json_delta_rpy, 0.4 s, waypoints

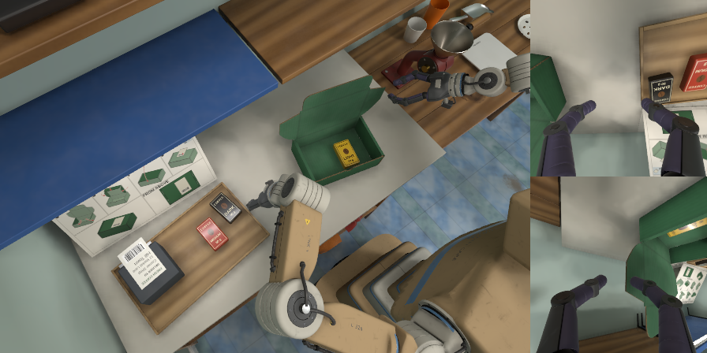R 538 -179 1027, 70 41 -58, -50 86 0, 34, tips 0 -25 146, 0 25 146. L 509 296 961, 38 -2 -92, 2 100 -1, 66, tips 0 42 146, 0 -42 146. Base. Camera 249 485 1874, 31 -22 -93, -57 -82 0

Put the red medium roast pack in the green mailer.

{"right": {"position": {"x": 0.0, "y": 0.5, "z": 0.0}, "thumb": {"thumb_x": 0.0, "thumb_y": -0.2, "thumb_z": -0.3}, "index": {"index_x": 0.0, "index_y": 0.4, "index_z": 0.1}}, "left": {"position": {"x": 11.6, "y": 164.5, "z": -14.1}, "rotation": {"roll": 0.7, "pitch": 4.0, "yaw": 7.3}, "thumb": {"thumb_x": 0.0, "thumb_y": -0.1, "thumb_z": 0.0}, "index": {"index_x": 0.0, "index_y": -0.1, "index_z": 0.0}}, "base": {"forward": 0.0, "left": -0.1, "turn_left": 0.0}}
